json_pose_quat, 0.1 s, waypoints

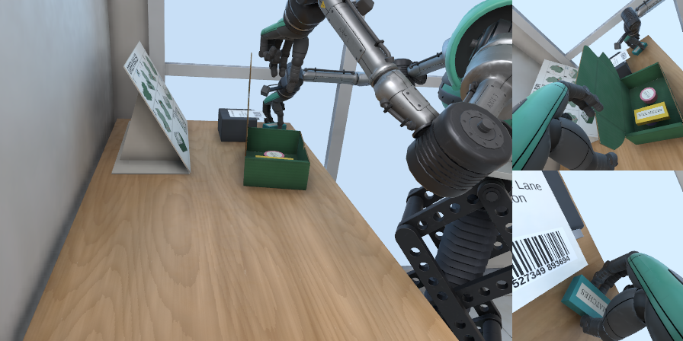R 616 -235 18, -11 -19 -98, 88 -48 0, 35, tips 16 20 124, 24 70 126, 6 69 125, -10 40 63, -21 39 56. L 409 262 287, 12 -13 -98, -67 72 -18, 59, tips 15 -10 125, 24 -84 126, 7 -84 125, -10 -40 66, -21 -40 59. Base. Camera 105 1055 454, 37 -84 -41, -90 -43 8
{"right": {"position": [0.616, -0.235, 0.018], "rotation": [0.055, 0.855, 0.507, -0.096], "gripper": 0.035, "thumb": [0.016, 0.020, 0.124], "index": [0.024, 0.070, 0.126], "middle": [0.006, 0.069, 0.125], "ring": [-0.010, 0.040, 0.063], "little": [-0.021, 0.039, 0.056]}, "left": {"position": [0.409, 0.262, 0.287], "rotation": [0.032, -0.366, 0.926, -0.084], "gripper": 0.059, "thumb": [0.015, -0.010, 0.125], "index": [0.024, -0.084, 0.126], "middle": [0.007, -0.084, 0.125], "ring": [-0.010, -0.040, 0.066], "little": [-0.021, -0.040, 0.059]}, "base": [0.000, 0.000, 0.000]}

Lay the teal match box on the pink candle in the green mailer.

{"right": {"position": [0.616, -0.235, 0.039], "rotation": [0.055, 0.858, 0.502, -0.097], "gripper": 0.020, "thumb": [0.017, 0.034, 0.122], "index": [0.023, 0.062, 0.124], "middle": [0.006, 0.062, 0.122], "ring": [-0.010, 0.040, 0.060], "little": [-0.020, 0.040, 0.055]}, "left": {"rotation": [0.032, -0.366, 0.926, -0.082], "thumb": [0.015, -0.009, 0.125], "ring": [-0.010, -0.040, 0.065], "little": [-0.022, -0.040, 0.059]}}
